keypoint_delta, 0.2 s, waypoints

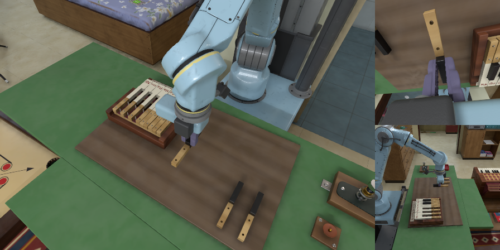R 15 412 307, 1 100 0, -85 1 52, 11. Camera 520, 1 76 65, 100 -1 0

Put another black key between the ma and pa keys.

R472499535491500509511500498
